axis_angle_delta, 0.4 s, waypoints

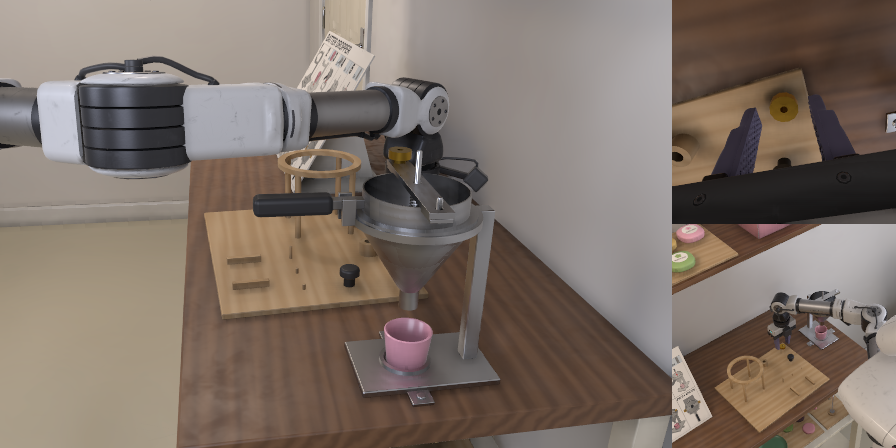R 818 -78 37, 1 0 -100, -1 -100 0, 44. Camera 554 -842 429, 19 90 -38, 98 -20 2

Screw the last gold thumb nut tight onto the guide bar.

position: 0.0 0.0 -1.4
